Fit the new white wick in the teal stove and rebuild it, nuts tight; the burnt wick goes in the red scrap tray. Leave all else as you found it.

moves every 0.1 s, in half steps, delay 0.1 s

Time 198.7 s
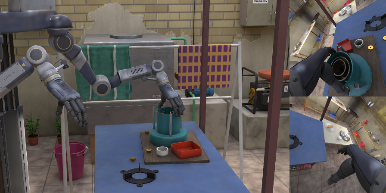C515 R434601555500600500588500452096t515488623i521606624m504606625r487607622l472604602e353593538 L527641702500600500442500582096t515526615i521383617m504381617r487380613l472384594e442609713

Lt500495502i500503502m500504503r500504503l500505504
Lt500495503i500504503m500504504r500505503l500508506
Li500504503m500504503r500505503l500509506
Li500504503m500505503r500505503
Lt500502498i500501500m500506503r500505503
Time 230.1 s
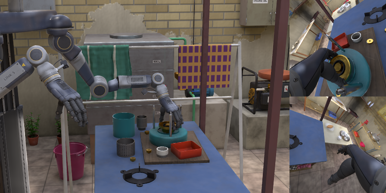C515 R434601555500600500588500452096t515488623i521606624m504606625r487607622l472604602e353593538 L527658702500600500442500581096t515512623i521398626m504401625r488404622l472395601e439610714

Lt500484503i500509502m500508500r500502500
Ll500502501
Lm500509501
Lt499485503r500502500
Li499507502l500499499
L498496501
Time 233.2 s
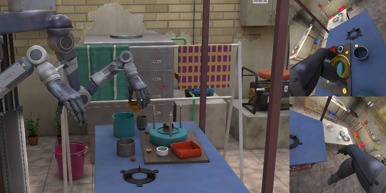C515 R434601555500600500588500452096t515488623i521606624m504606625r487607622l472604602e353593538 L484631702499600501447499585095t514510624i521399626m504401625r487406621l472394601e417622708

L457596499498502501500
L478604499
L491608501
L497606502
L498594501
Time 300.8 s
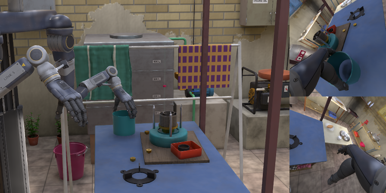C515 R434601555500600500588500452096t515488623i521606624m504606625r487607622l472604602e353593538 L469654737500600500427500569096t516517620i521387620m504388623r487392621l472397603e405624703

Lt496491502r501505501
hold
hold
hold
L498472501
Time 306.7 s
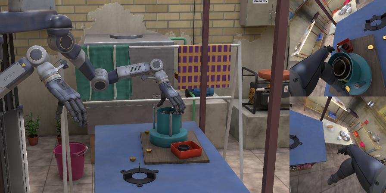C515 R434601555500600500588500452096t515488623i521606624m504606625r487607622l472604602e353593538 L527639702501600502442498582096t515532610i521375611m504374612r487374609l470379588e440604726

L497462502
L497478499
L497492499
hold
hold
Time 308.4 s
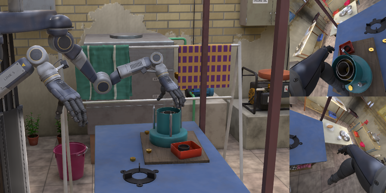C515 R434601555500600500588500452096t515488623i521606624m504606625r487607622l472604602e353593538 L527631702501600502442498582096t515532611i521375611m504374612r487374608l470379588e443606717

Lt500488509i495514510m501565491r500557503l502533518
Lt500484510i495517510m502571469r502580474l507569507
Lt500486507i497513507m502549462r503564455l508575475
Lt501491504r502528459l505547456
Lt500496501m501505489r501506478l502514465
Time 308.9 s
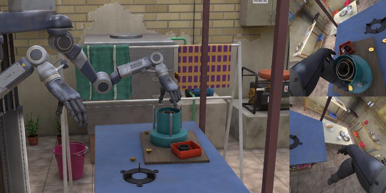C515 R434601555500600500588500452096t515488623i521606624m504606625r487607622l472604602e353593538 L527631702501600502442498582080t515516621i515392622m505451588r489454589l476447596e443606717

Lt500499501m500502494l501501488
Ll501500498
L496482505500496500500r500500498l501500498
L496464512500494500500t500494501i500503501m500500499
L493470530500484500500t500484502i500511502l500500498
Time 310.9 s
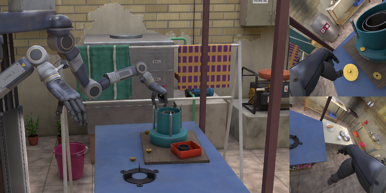C515 R434601555500600500588500452096t515488623i521606624m504606625r487607622l472604602e353593538 L519651752500600500400500506014t515474624i515432625m506457574r490459566l479461560e428614719

L497580499t500502501i500499501
L497554499
L499526498500500500500
L499508498
hold
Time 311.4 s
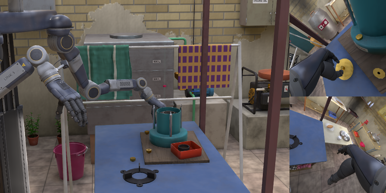C515 R434601555500600500588500452096t515488623i521606624m504606625r487607622l472604602e353593538 L519670753500600500400500505015t515474625i515432626m506457574r490460566l479461559e428615717

hold
hold
L498512501
L499528503
L498532501
L498526501
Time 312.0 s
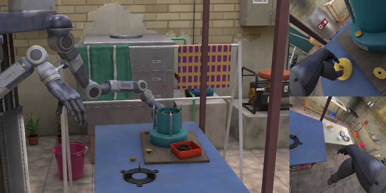C515 R434601555500600500588500452096t515488623i521606624m504606625r487607622l472604602e353593538 L519675753500600500400500506015t515474625i515432626m506457574r490460566l479461559e428615717

L498514501
hold
L496500500
Lt500494500i500506500
L497500499i500507500
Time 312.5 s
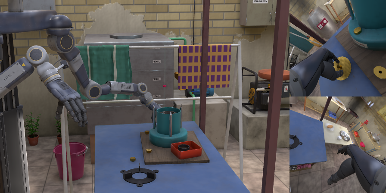C515 R434601555500600500588500452096t515488623i521606624m504606625r487607622l472604602e353593538 L519677753500600500400500506015t515474625i516433626m506457574r490460566l479461559e429615717

Lt500494500i500508500
Lt500499499i501508499
Li501508499
Li501507500
Lt500498500i500501500
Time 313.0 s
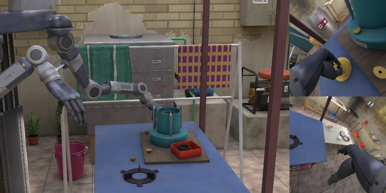C515 R434601555500600500588500452096t515488623i521606624m504606625r487607622l472604602e353593538 L519677753500600500400500505006t515471624i516443626m506457574r490460566l479461559e429615717

Lt501492499i501505498m500500499r500500499l500500499
Lt501486497i501510495m500500497r500500497l500500497
Lt501488497i501507496
Lt501492498i501503498m500500497r500500497
Lt501494498i501504498m500500497r500500497l501499498
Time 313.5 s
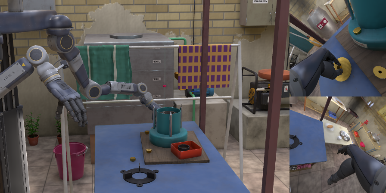C515 R434601555500600500588500452096t515488623i521606624m504606625r487607622l472604602e353593538 L519677753500600500400500505003t515469624i516444626m506456571r490460563l479461557e429615717

Lm500500497l501499498
Lm500500497r500500497l500500498
Lm500500497r500499498l500500498
L497498499r500499498l500499498
L497488499
L498476501
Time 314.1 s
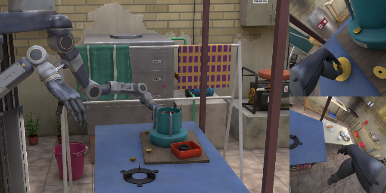C515 R434601555500600500588500452096t515488623i521606624m504606625r487607622l472604602e353593538 L519677753500600500400500505004t515469624i516444626m506456567r490459559l479460553e429615717

L498472501e494500506
L498474501e494500506
L497484499t502493499i501507498m500499499r500499499e497500502
Lt502492498i501508497m500499498l500500499e500498500
Lt501491497i501510496m500499498r500499498l500499499
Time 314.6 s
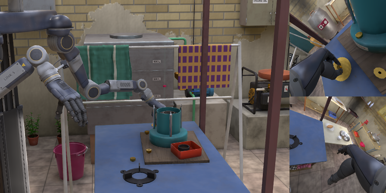C515 R434601555500600500588500452096t515488623i521606624m504606625r487607622l472604602e353593538 L519672753500600500400500505004t515469624i516444626m506456566r490459559l479459553e427615718

Lt501489497i501511496m500500498l500499499
L500494500t501487496i502513495r499499498
L500474500l500500499
L497450499m500500499
L497426499
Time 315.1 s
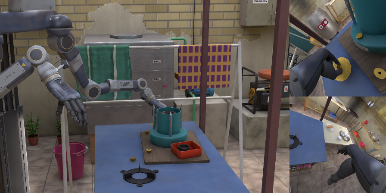C515 R434601555500600500588500452096t515488623i521606624m504606625r487607622l472604602e353593538 L519670753500600500400500506003t515468624i516444625m506455564r490457556l478458551e428615718

L497410499
L498400497
L500400488
L504408469
L507418448500500500500
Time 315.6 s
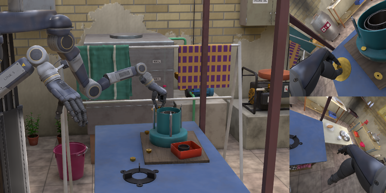C515 R434601555500600500588500452096t515488623i521606624m504606625r487607622l472604602e353593538 L519646752500600500400500505003t515468624i516444625m506455563r489457556l478458551e429614719

L511438427
L514456413
L514472406
L516480405
L516480405e508502483
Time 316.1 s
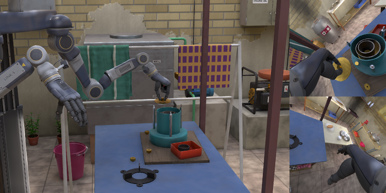C515 R434601555500600500588500452096t515488623i521606624m504606625r487607622l472604602e353593538 L523631732500600500400500505003t515468624i516444625m506455563r489457556l478458551e432614715

L513480404
L513482412
L514486420
L509502443
L503520467
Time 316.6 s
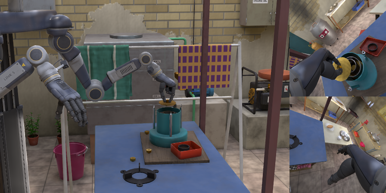C515 R434601555500600500588500452096t515488623i521606624m504606625r487607622l472604602e353593538 L528627707500600500400500505003t515468624i516444625m506455563r489457556l478458551e435614710

L499532487
L498532497
L498520501
Lt503487497
Lt503491498i502509497
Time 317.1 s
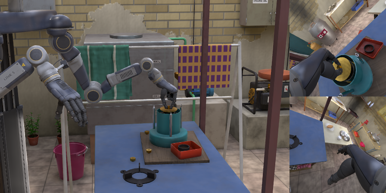C515 R434601555500600500588500452096t515488623i521606624m504606625r487607622l472604602e353593538 L529634702500600500400500505003t515468624i516444625m506455563r489457556l478458551e433616708

Lt502495499i501506498
Lm500500501r500500501l501500501
Lm500500502
Lr500501502l501501502
hold
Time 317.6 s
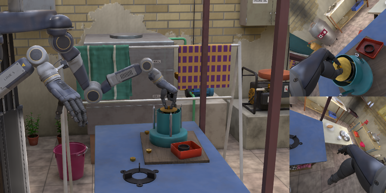C515 R434601555500600500588500452096t515488623i521606624m504606625r487607622l472604602e353593538 L529634702500600500400500505004t516469624i516444625m506455564r490457557l478458552e433616708

hold
L497502499
L496506500
L496508500
L498510501
L498510501
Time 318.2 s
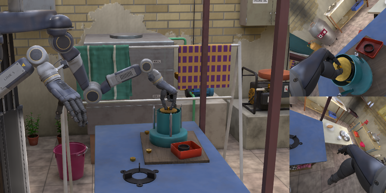C515 R434601555500600500588500452096t515488623i521606624m504606625r487607622l472604602e353593538 L528635702500600500400500505004t516469624i516444625m506455565r490458558l479459553e432616707

L498510501
hold
hold
hold
Lt500497499i501503499
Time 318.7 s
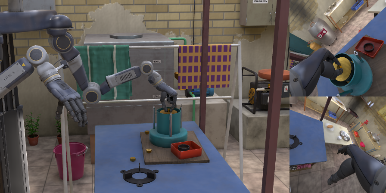C515 R434601555500600500588500452096t515488623i521606624m504606625r487607622l472604602e353593538 L529637703500600500400500505004t516469624i516444625m506455565r490458558l479459553e432617707

Lt500501500i500501500
Lt500502500i500499500
Lt500503500i499497500
Lt500503500i499496500
Lt500506500i499490500m500500502r500500502l500500502
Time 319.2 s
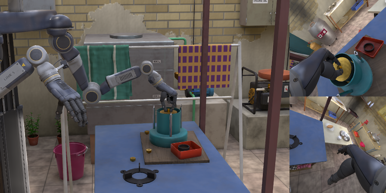C515 R434601555500600500588500452096t515488623i521606624m504606625r487607622l472604602e353593538 L529637703500600500400500505007t516471624i516443626m506455565r490458558l479459553e432617707

Lt500503500m500501505r500502503l500502503
Lt500501500m500500504r500503504l501502503
Lm500501506r500502503l501501503
Lm500501504r500500502
L497486499m500501504r500500502l500500502
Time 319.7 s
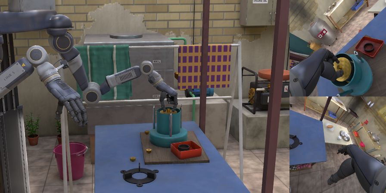C515 R434601555500600500588500452096t515488623i521606624m504606625r487607622l472604602e353593538 L529637703500600500400500505015t516475624i515433626m507456570r490461562l479461556e432617707

L497464499t499500500r500500502l500500502
L497438499r500500502
L496420498
L493428485500502500500r500499501
L490456466501504502500
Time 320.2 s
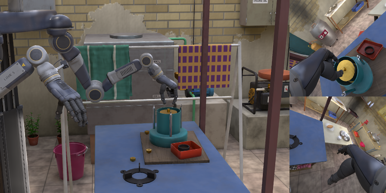C515 R434601555500600500588500452096t515488623i521606624m504606625r487607622l472604602e353593538 L528625702500600500400500505015t515475624i515432626m507457574r490461565l478461559e436614708

L484492444500508504500t500508500i500492500
L479522426502512506500e494506487
L476538413502512506500i500493500
L474542410502512506500
L474546410502514506500
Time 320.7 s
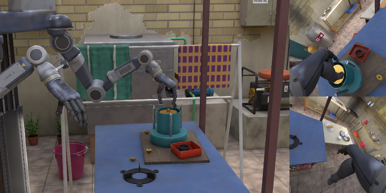C515 R434601555500600500588500452096t515488623i521606624m504606625r487607622l472604602e353593538 L524624686496600501401496513026t515482624i515425626m507457574r490460566l479461559e437614705

L474546410502514506500
L474544410500512504500
L474546410500512504500
L475546412502514506500
L475544412502514506500
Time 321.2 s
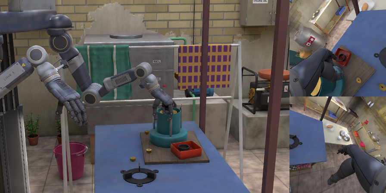C515 R434601555500600500588500452096t515488623i521606624m504606625r487607622l472604602e353593538 L518637660491600504404490525027t515483624i515424626m507457574r490460566l479461559e435617698

L474544410500512504500
L474544410500512504500e515494479
L475544412502514506500
L475542412502512506500
L474544410500512504500
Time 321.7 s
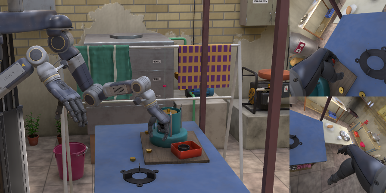C515 R434601555500600500588500452096t515488623i521606624m504606625r487607622l472604602e353593538 L511650635486599507409484537027t515483624i515424626m507457574r490460566l479461559e438615692

L475544412500514504500
L475542416500512504500
L478540420500510504500
L483538440500510504500
L489536467
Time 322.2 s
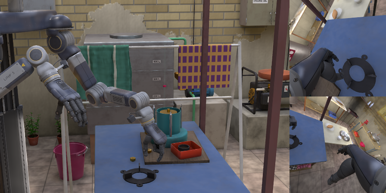C515 R434601555500600500588500452096t515488623i521606624m504606625r487607622l472604602e353593538 L505663611482598511414478547027t515483624i515424626m507457574r490460566l479461559e443611680

L495526489
hold
L499500503
hold
hold
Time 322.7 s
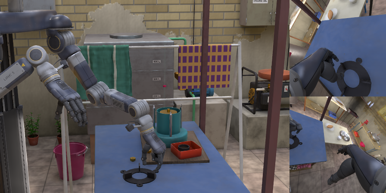C515 R434601555500600500588500452096t515488623i521606624m504606625r487607622l472604602e353593538 L503668606481597511416478549027t515483624i515424626m507457574r490460566l479461559e443610676

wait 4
L499498503
hold
hold
L499514503
L498528501500498500500t500499500i500501500
L498534501500496500500t500494499i500506499
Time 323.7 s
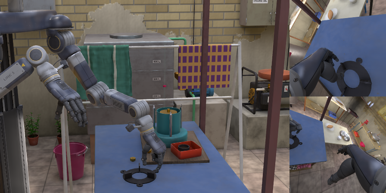C515 R434601555500600500588500452096t515488623i521606624m504606625r487607622l472604602e353593538 L504670606481597511416478549027t515483624i515424626m507457574r490460566l479461559e443610676

L498532501t500497500i500503500
L498530501t500494499i500506499
L499524503t500501500i500499500
L499512503
Lt500502501
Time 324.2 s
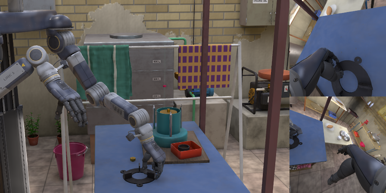C515 R434601554500600500588500452096t515488623i521606624m504606625r487607622l472604602e353593538 L504678606481597511415478548020t515478624i515429625m507457574r490460566l479461559e443610674

hold
Lt500497500i499503500
Lt500494500
Li500504500
Lt501500500i501500500
Lt501494499i501506499m500500499
Lt501488497i502512497m500500497r500500497l501499498
Lt501483496i502517496
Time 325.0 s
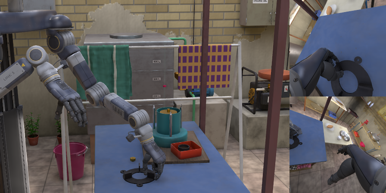C515 R434601555500600500588500452096t515488623i521606624m504606625r487607622l472604602e353593538 L504679606481597511415478548018t515477624i515429625m507457574r490460566l479461559e443610674

Lm500500497r500500497l501500497
Lt501483496i502516496m500500497r500500497l500500498
Lm500500497l500500498
Lm500500497r500500497l500500498
Lm500500497r500500497l500499498
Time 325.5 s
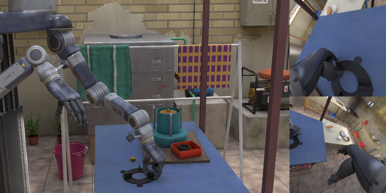C515 R434601555500600500588500452096t515488623i521606624m504606625r487607622l472604602e353593538 L504679606481598511415478548016t515475624i515431625m507457569r490460561l479460556e443610674

L499498503504500507500
L500494500507500512500m500500497r500499497l500499498
L500486500505500508500
L498476501
L499470503m500499499r500499499l500499498
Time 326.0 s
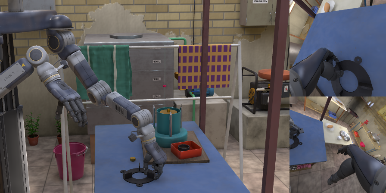C515 R434601554500600500588500452096t515488623i521606624m504606625r487607622l472604602e353593538 L504678606476596514416472547017t515476625i515431625m507457564r490459557l478459552e445607672

L498472504
L498480501
Lm500499499r499498499
hold
hold
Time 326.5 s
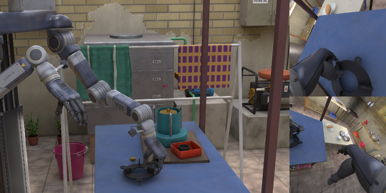C515 R434601555500600500588500452096t515488623i521606624m504606625r487607622l472604602e353593538 L504673606476596514416472547017t515476625i515431625m507456563r490458556l478458551e445608673

L499490503501500502500
L498482504
L498464501
L498448504
L502428506e515490509
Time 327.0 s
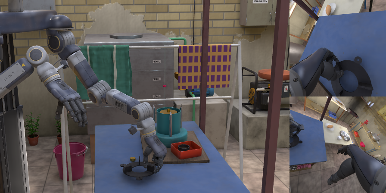C515 R434601555500600500588500452096t515488623i521606624m504606625r487607622l472604602e353593538 L504670606476596514416472547018t515476625i515431625m507455563r490457556l478458550e445608673

L502416511e519486512
L506408520
L511408533
L519418549
L523430563
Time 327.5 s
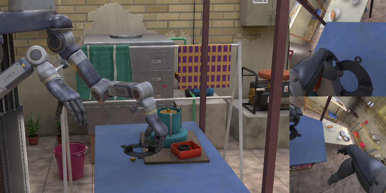C515 R434601554500600500588500452096t515488623i521606624m504606625r487607622l472604602e353593538 L505648610476596514416472547018t515476625i515431625m507455563r490457556l478458550e449606677

L529444576499498503500
L535454585
L536464591
L535468594501498502500
L534470592e513490539
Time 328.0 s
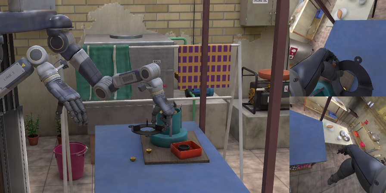C515 R434601555500600500588500452096t515488623i521606624m504606625r487607622l472604602e353593538 L514634631475596513416472546018t515476625i515431625m507455563r490457556l478458550e451605686

L536470591e516486540
L537468592503498501500e515484535
L535468594e514482534
L534470592501498502500t502482495e516478533
L536470591e515474535
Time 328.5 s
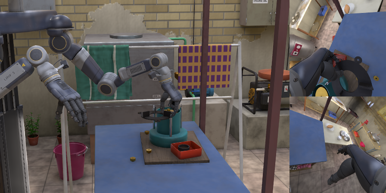C515 R434601555500600500588500452096t515488623i521606624m504606625r487607622l472604602e353593538 L524626657475596513415472544018t515476625i515431625m507455563r490457556l478458550e454602697

L536468591501498502500
L536468591
L534472587
L531476582500498500500
L527486573
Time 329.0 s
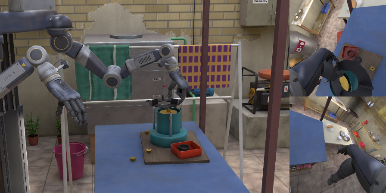C515 R434601555500600500588500452096t515488623i521606624m504606625r487607622l472604602e353593538 L534619682474596512415471543018t516476625i515431625m507455563r490457556l478458550e459595706

L521498560
L514514541
L509526525502498499500
L501532513
L499530506
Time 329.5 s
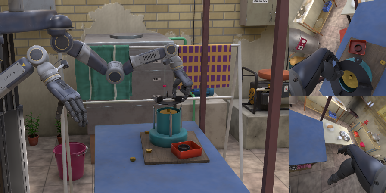C515 R434601555500600500588500452096t515488623i521606624m504606625r487607622l472604602e353593538 L540622697475596512414472542018t516476625i515431625m507455563r490457556l478458550e460591711

L498520501
L497510499
L496502498
hold
hold
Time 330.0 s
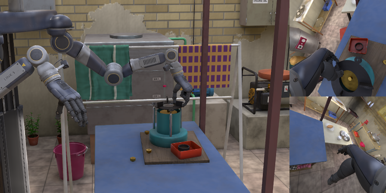C515 R434601555500600500588500452096t515488623i521606624m504606625r487607622l472604602e353593538 L541628697475596512414472542018t516476625i515431625m507455563r490457556l478458550e459593710

hold
hold
hold
hold
L494494499
